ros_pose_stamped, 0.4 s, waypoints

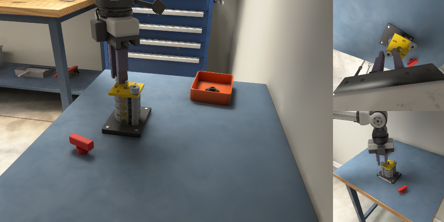R 672 -239 100, 1 0 -100, 27 -96 0, 24. Camera 627 -784 322, 23 84 -49, 97 -25 3
pose: {position: {x: 0.6725, y: -0.2392, z: 0.0996}, orientation: {x: -0.990, y: -0.139, z: -0.004, w: 0.000}}
gripper: {position: 0.0238}

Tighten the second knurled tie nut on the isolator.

pose: {position: {x: 0.6725, y: -0.2387, z: 0.0994}, orientation: {x: -0.848, y: -0.530, z: -0.003, w: 0.002}}
gripper: {position: 0.0000}
